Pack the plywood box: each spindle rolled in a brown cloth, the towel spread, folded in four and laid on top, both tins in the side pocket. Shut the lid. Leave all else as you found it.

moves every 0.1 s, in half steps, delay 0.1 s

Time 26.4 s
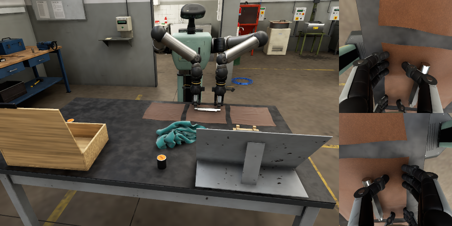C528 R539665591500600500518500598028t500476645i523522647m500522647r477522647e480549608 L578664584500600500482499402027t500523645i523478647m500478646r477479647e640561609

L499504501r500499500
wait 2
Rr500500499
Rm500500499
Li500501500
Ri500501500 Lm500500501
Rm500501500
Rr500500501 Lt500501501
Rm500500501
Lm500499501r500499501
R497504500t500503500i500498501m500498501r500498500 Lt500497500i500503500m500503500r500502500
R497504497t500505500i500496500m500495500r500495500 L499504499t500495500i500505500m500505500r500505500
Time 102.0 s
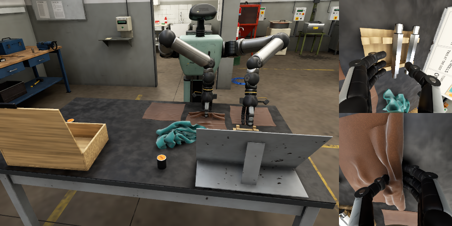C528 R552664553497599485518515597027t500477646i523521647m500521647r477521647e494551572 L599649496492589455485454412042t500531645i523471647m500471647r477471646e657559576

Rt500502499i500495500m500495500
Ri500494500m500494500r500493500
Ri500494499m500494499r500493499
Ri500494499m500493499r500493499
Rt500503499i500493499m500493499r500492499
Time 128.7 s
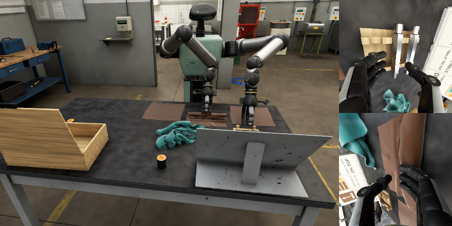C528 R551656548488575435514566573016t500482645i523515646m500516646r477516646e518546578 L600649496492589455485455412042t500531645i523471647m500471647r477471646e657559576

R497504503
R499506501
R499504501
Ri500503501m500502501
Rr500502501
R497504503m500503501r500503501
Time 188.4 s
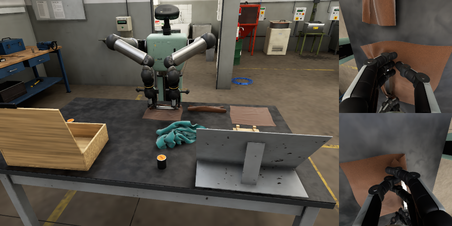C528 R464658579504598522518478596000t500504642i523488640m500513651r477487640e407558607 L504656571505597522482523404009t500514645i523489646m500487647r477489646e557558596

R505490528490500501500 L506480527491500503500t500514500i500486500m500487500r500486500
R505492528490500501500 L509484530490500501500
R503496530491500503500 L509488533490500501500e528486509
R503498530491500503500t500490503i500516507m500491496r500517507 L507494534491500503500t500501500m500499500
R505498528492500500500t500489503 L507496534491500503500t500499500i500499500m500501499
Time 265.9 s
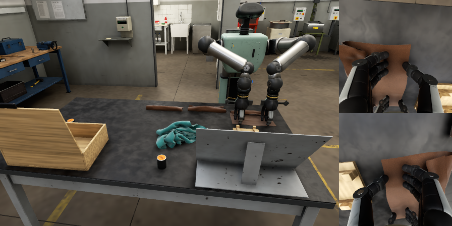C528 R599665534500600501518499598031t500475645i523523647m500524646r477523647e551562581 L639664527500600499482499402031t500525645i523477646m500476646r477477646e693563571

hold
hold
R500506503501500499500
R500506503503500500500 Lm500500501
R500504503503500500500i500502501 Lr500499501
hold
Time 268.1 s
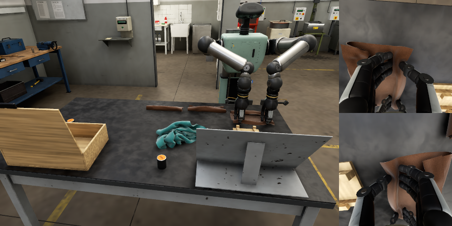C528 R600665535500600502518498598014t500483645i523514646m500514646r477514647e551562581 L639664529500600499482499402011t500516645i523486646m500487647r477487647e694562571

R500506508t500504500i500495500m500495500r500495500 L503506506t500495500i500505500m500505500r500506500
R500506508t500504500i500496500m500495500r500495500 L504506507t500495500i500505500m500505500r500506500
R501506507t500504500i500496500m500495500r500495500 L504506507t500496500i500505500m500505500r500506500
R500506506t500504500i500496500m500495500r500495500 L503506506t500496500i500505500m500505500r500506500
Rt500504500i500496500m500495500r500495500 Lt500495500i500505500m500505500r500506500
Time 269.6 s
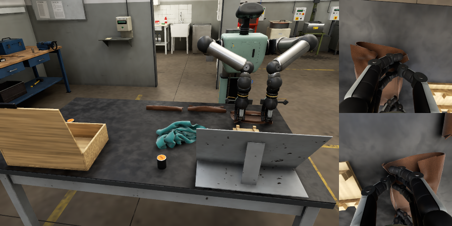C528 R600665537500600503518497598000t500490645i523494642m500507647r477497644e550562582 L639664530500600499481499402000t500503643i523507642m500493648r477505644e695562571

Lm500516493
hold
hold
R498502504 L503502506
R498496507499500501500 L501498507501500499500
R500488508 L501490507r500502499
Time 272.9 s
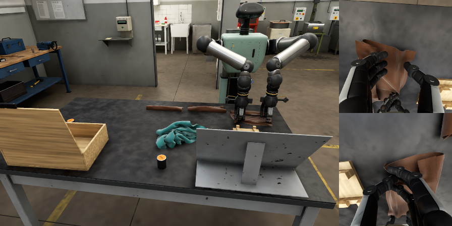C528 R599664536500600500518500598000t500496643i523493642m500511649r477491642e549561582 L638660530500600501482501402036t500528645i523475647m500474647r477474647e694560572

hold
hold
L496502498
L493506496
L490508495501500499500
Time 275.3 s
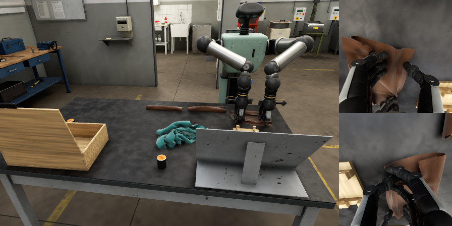C528 R600664536499600500518500598000t500496643i523493642m500511649r477491642e550561582 L635664528500600500482500402036t500527645i523474647m500474647r477474647e690563571

Lt500498501i500503500m500504500r500504500
L501506507t500496500i500505500m500505500r500505500
L503504509r500505500
L503506509t500495500i500505500m500505500r500505500
L503504509i500505500m500505500r500505500
L504504510t500496500i500505500m500505500r500505500
L503506509t500496500i500505500m500505500r500506500
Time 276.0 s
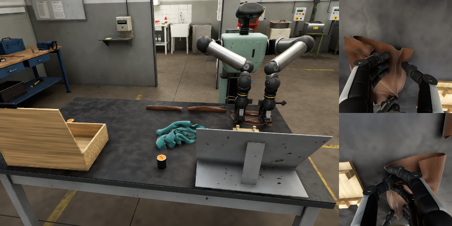C528 R599664536499600500518500598000t500496643i523493642m500511649r477491642e549561582 L636664529500600500482500402024t500522645i523481647m500481647r477480647e691563571

L503504509t500496500i500505500m500505500r500506500
L503504509t500496501i500505500m500505500r500506500
Lt500496501i500505500m500505500r500506500
L501506507t500496501i500505500m500505500r500506500
L503506509t500495500i500505500m500505500r500506499
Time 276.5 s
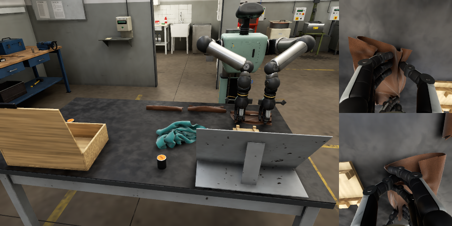C528 R599664536499600500518500598000t500496643i523493642m500511649r477491642e549561582 L636664530500600501482501402012t500517645i523488647m500487647r477487647e692563571

L503504509t500495500i500505500m500505500r500506499
L503504506t500495500i500505500m500505500r500506500
Lt500496500i500505500m500505500r500505500
Lt500496500i500505500m500505500r500505500
Lt500496501i500506500m500506500r500506500
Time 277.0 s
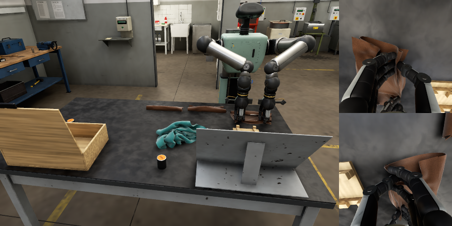C528 R599664536499600500518500598000t500496643i523493642m500511649r477491642e549561582 L636664531500600501482501402000t500511645i523494647m500493647r477494647e692563571

L501506501t500495500m500507499
Lt500495498i500503499m500505498r500503499
L503506503t500486493i500507496m500511495r500507496
Lt500479488i500511494m500515493r500511494
Lt500477488i500511495m500516493r500511495
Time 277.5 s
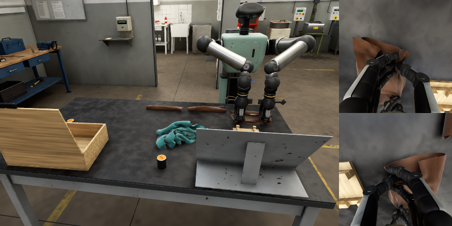C528 R599664536499600500518500598000t500496643i523493642m500511649r477491642e550561582 L636664531500600501482501402000t500510645i523501645m500493648r477500646e692563571

Li500507497r500508496
hold
Lr500504498
hold
hold
R500494503 L503500506
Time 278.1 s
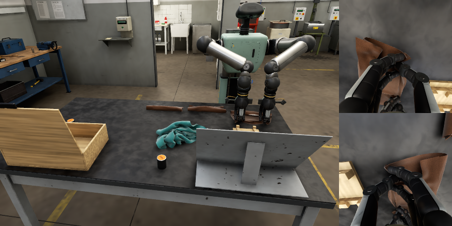C528 R600664536500600500518500598000t500496643i523493642m500511649r477491642e550561582 L636664531500600501482501402000t500509645i523509642m500492648r477505644e692563571

R503490506 L504496507
R503486509 L505490509
R504482513 L505484509497500500500t500480489
R507478516499502499500 L507478513m500519492
R506476519 L507476516499500501500
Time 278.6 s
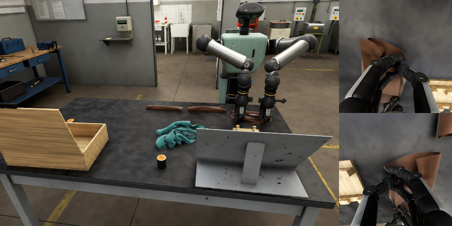C528 R600660538500600500519500598000t500496643i523493642m500511649r477491642e548559583 L637661533500600500481500402000t500506644i523509642m500490649r477506643e694561572

R506476521 L506476519499500501500
R506478524 L506476521
R505478526497500500500 L506478524497500500500
R505480528e494482508 L505482526
R505484531499500501500e496484507 L505484528497500500500
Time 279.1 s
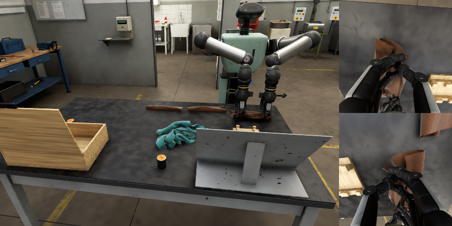C528 R602655544500600498519502598000t500496643i523493642m500511649r477491642e545555585 L638656538500600498481498402000t500506644i523510641m500490649r477506643e700557573

R506488533499500501500 L506488530
R506490533497500500500 L506492530497500500500
R506492533496500501500 L506494530496500501500
R506496533496500501500 L506496533496500501500
R507500534 L506500533496500501500
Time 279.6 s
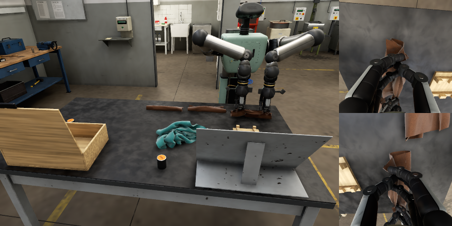C528 R603653553499600495519505598000t500496643i523493642m500511649r477491642e543553587 L640654546499600495481495402000t500506644i523510641m500490649r477506643e705555575

R505504534497500500500 L507504531
R505506534496500501500 L505506531497500500500
R505510531 L505508531497500500500
R506512533497500500500 L506512530496500501500
R505512531497500500500 L508514529
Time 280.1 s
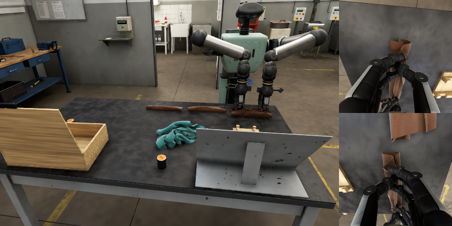C528 R605655561499600492519508598000t500496643i523493642m500511649r477491642e542554587 L641656554498600491482491402000t500506644i523510641m500490649r477506643e709556575

R505514531 L506514530
R505516528 L503514527
R505518526 L505516526e499504499
R503516524 L505514523
R504514521503500500500 L505512520501500499500
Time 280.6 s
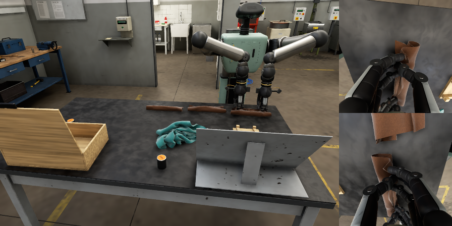C528 R606660568499600491519509598000t500496643i523493642m500511650r477491642e542556586 L642660560498600491481491402000t500505644i523510641m500490649r477506643e710557575

R504512519e507506496 L504510519504500499500
R502510517503500500500e503504497 L504510516
R501508513503500500500e503506497 L502506511503500500500
R501508510504500499500e499504499 L501504510503500500500
R501506510e499506499 L501504507
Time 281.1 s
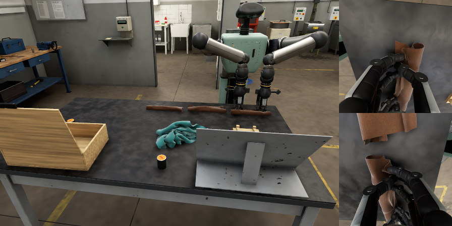C528 R607663571499600494519506598000t500496643i523493642m500511650r477491642e543557585 L643663564499600494481494402000t500505644i523510641m500490649r477506643e710559575

L501504507501500499500
hold
hold
R500500503
hold
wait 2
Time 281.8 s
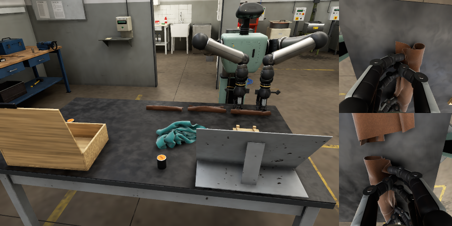C528 R607663572499600494519506598000t500496643i523493642m500511650r477491642e543558585 L643663564499600494481494402000t500505644i523510641m500490649r477506643e710559574

R501496507t500512493i500503501m500483493r500503501 L501496507t500486492i500496502m500516493r500499500
R501494513t500496499i500518504m500499496r500518504 L502494511t500503498i500481505m500501497r500484503
R502494514t500477502i500528505m500513498r500531505 L504494516t500522501i500465506m500483498r500468504
R502494514t500472502i500531503m500519497r500533503 L504494516t500527501i500463503r500465503
R502494514t500471502m500522499r500524502 L502494514t500528501i500473501m500481499r500474501
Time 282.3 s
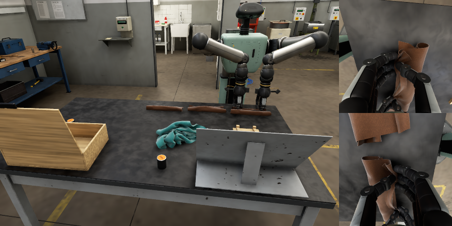C528 R607662574499600494519506598020t500482644i523515646m500519647r477515646e543557585 L644662567499600494481494402020t500518644i523482647m500480647r477482647e711559575

R502492514t500483500i500518500m500514499r500518500 L502492514t500517500i500485499m500486499r500485500
R502490514503500500500t500492500m500507500 L502490514503500500500t500508500i500493500
R501490513 L504490513m500496500
R502488511r500503500 L502488511
R502488511501500499500 L501488510501500499500
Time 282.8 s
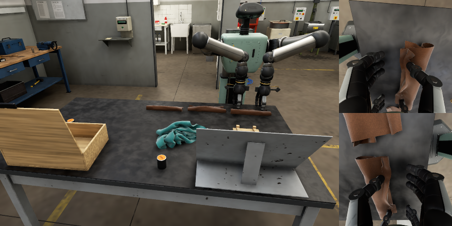C528 R608660577499600496519504598050t500466645i523533646m500533647r477532646e543556586 L645660570499600496481496402049t500534645i523467647m500467647r477467647e712557576

R501492507 L500492508
hold
hold
hold
R482470501504500499500 L496480498503500500500
R462444500508500500500 L492462494506500500500
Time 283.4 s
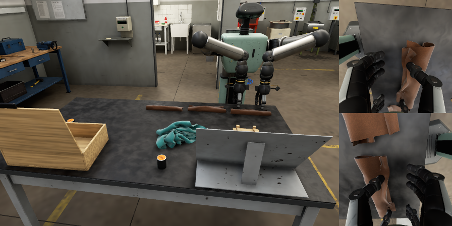C528 R608659578500600497519503598050t500465645i523533646m500533647r477533646e540555588 L645659571500600497481497402049t500534645i523467647m500467647r477467647e712556576

R439444499510500499500 L483458491507500499500
R425462499509498497500e431484546 L479466489509498497500
R415474497507500499500 L471472484509500497500
R414482496507500499500 L467478479507500499500
R414492496508500500500 L464484479507500499500
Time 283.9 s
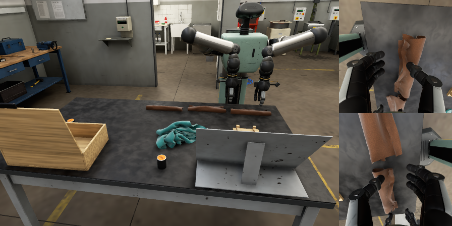C528 R592648578501600504519496598050t500465645i523533646m500533647r477533646e525550598 L640650568501600503482503402049t500534645i523467647m500467647r477467647e708552576

R412498494508500500500e450498547 L464490479507500499500e449486498
R412506494508500500500e460490545 L461498479510500499500e441480501
R414508493507500499500e463500540 L461500479510500499500e441492498
R425508493506500500500 L465504483507500499500e449506496
R437506494506500500500 L471506486506500500500
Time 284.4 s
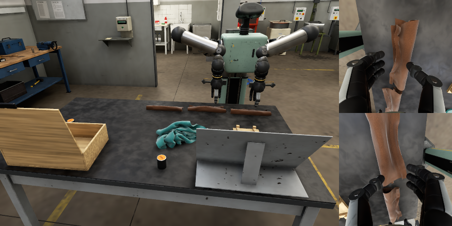C528 R566648576503599512518487597050t500465645i523533646m500533647r477533646e509552612 L628649561502599512482513403049t500534645i523467647m500467647r477467647e692550575

R455504496 L479504489504500499500
R472502499501500501500 L488502493
R487500501501500501500
R497500503
hold
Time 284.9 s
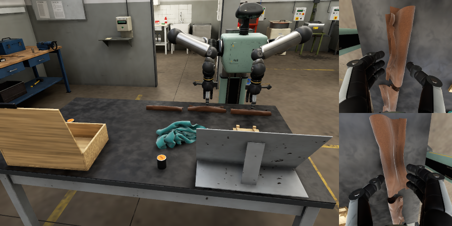C528 R556650575504599515518484597050t500465645i523533646m500533647r477533646e507553615 L624650559504599515482515403049t500534645i523467647m500467647r477467647e687551575

L501498501501500501500
hold
hold
hold
hold
R504496502 L504498502
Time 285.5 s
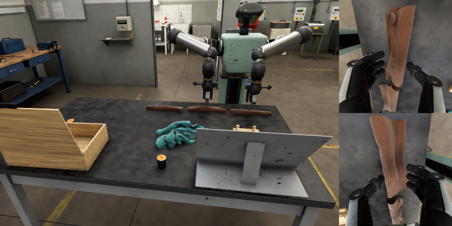C528 R556650575503599515518484597050t500465645i523533646m500533647r477533646e507554615 L624650559503599516482516403049t500534645i523467647m500467647r477467647e687551575

L506500503
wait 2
L501498501
hold
R503500500t500503500i500497500m500497500r500497500 L501500501t500497500i500503500m500503500r500503500
R502504496i500499500m500498500r500499500 L501504499t500495499
R502510493t500510498i500495499m500495499r500495499 L502512496t500499500i500501500m500501500r500501500
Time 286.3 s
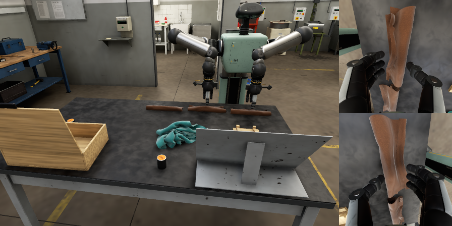C528 R557650575503599515518484597048t500466645i523532646m500532647r477532646e507554614 L624650559503599516482516403047t500534645i523468647m500468647r477468647e687552575

R500516489t500502500i500498500m500498500r500498500 L502518496t500497500i500502500m500502500r500502500
R499518487t500506499i500496500m500496500r500496500 L502520496t500491498i500506499m500506499r500506499
R500520489t500498501i500500501m500500501r500500501 L502520496t500498500i500502500m500502500r500502500
R500520492 L500520497t500501501i500499500m500499500r500499500
R502522496m500501500 L501520499t500504501i500498500m500498500r500498500
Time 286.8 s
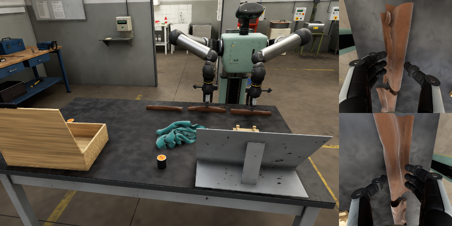C528 R556655571503599516518484597040t500471645i523529647m500528647r477529647e508556611 L624655557503599516482516403037t500528644i523472646m500473646r477472646e686555574

R501522499t500498500 L503520500
R501522499 L503522500
R501520501 L501520501
R501518501 L501516501
R501514501e506502492 L503512503
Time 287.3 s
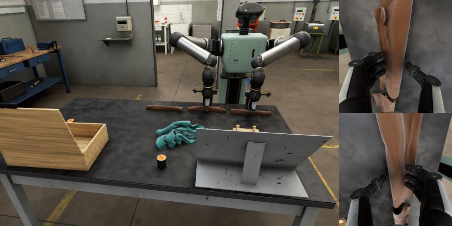C528 R556661571503599516518484597043t500469645i523530647m500529647r477529647e509559609 L624661556503599516482516403042t500531645i523471646m500471646r477471646e685559572

R503508503 L503508503
R503504503 L503504503
hold
hold
hold
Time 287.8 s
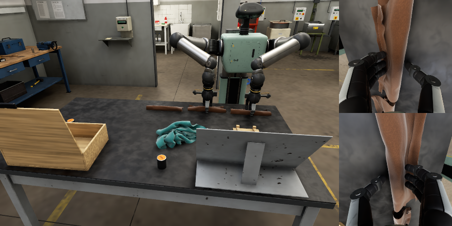C528 R556663571503599516518484597043t500469645i523530647m500529647r477529647e509559609 L624663557503599516482516403042t500531645i523471646m500471646r477471646e685560572

L501500501
R501502501 L501502501
R501504501 L503504503
L503504503
R503502503
L503502503
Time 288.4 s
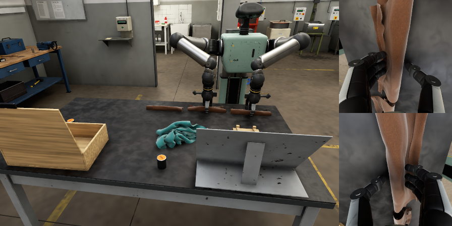C528 R556664571503599515518485597042t500469645i523530647m500529647r477529647e509559609 L624663556503599515482515403042t500531645i523471646m500471646r477471646e685560572

hold
L503500503
Rt500499501 Lt500501501
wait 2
Rt500502501i500496500m500496500r500496500 Lt500497500i500503500m500503500r500503500
Rt500505500i500494500m500495500r500494500 Lt500495500i500505500m500505500r500505500
Rm500495500
Rt500505500i500494500m500495500r500494500 Lt500495500i500504500m500504500r500504500
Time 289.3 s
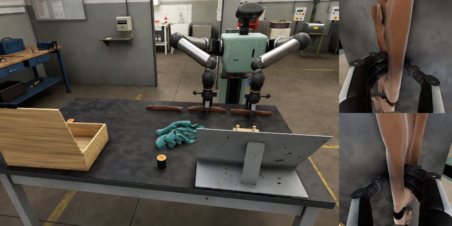C528 R556664570503599515518485597036t500472645i523525647m500525647r477525647e509559609 L624663556503599515482516403036t500528645i523474646m500475646r477474646e685560572

Rt500505500i500494500m500495500r500494500 Lt500495500i500504500m500504500r500504500
Rt500505500i500494500m500495500r500494500 Lt500495500i500504500m500504500r500504500
Rt500505500i500494500m500495500r500494500 Lt500495500i500504500m500504500r500504500
Rt500505500i500494499m500495500r500493499 Lt500494500i500505500m500505500r500504500
Ri500493499m500494500r500493499 Lt500499499i500505500r500505500
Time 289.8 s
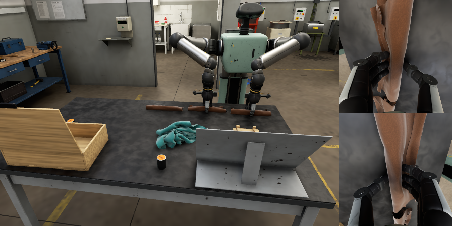C528 R556664571503599515518484597028t500475645i523521648m500521647r477521648e509559609 L624663556503599515482516403029t500525646i523478647m500479647r477479647e685560572

Rt500501499i500493499m500493499r500492499 Lt500499499i500505500m500505500r500505500
Rt500501499i500497499m500493499r500497499 Li500506500m500506500r500505500
Rt500507498i500495498m500495498r500495498 Li500506500m500506500r500506500
Rt500519494i500490496m500490496r500490496 Lt500499499i500507499m500507499r500506499
Rt500528488i500485494m500485494r500485494 Li500508499m500507499r500507499
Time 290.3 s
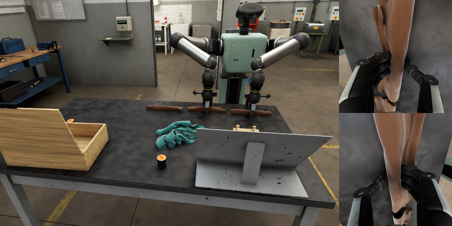C528 R556664571503599515518484597028t500474645i523519647m500519647r477519647e509559609 L624663557503599516482516403028t500528645i523481648m500481648r477482648e685560572

Rt500531486i500483493m500483493r500483493 L501502499i500508499m500508499r500507499
Ri500484494m500484494 Lt500499500r500507499
Rr500483494 Lt500499500i500502499m500502499r500507499
Li500504499m500503499r500503499
Lt500487497i500509497m500509497r500507497
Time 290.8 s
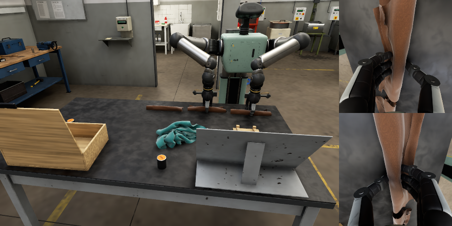C528 R556664571503599516518484597024t500477644i523518647m500519647r477519647e509559609 L624663557503599516482516403029t500531645i523484648m500484648r477485648e685560572

Lt500477492i500514495m500514495r500513495
Lt500469488i500518493m500518493r500517493
hold
Li500517493m500517493
hold
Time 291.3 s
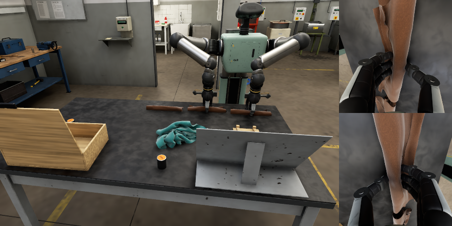C528 R556664571503599516518484597024t500478644i523518647m500519647r477519647e509559609 L624663557503599516482516403025t500528645i523486647m500486647r477486647e685560572

hold
R501498499 L501500499497500500500
R501494499497500500500 L501496499
R501490501496500501500 L501490499496500501500
R501484501496500501500 L501484501
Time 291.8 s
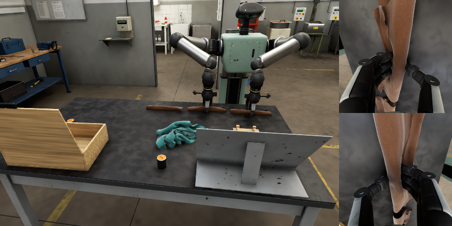C528 R556663571503599515518485597023t500478644i523518646m500519647r477518647e509559609 L624663556503599515482515403024t500528645i523486647m500486647r477486647e685559572

R501480501496500501500t500527488 L503480503496500501500
R503476503496500501500 L503478503496498501500i500516493
R504474504496500501500 L503474503496498501500
R503472503496500501500 L501472504496500501500
R501476501496500501500 L501476501496500501500
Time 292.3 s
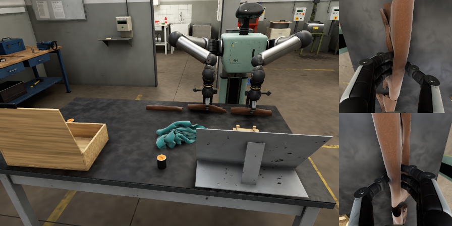C528 R556658571502599511518489598002t500491640i523510644m500510644r477508643e507557612 L624658557502599511482512402024t500528645i523487647m500487647r477487647e687556573

R503486503t500515493i500491497m500490497r500492497 L501482501496500501500
R503492503t500512494i500494499m500488496r500495499
Rm500486495
Rt500512494r500496499
Rt500513494i500496499m500484494r500496499
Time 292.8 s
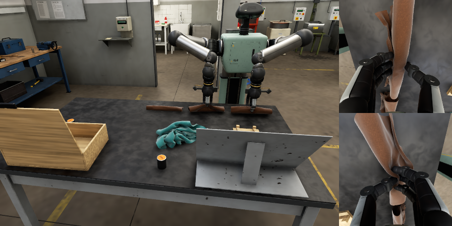C528 R556657571502599510518490598000t500496639i523501642m500512646r477501642e507556613 L624656556502600510482510402024t500528645i523487647m500487647r477487647e688555573

Rr500496499
R501494501t500513493i500496499m500483494r500496499
Rt500514492i500496499m500482493r500496499
R503498503i500495499m500481493r500496499
R503502503t500515492
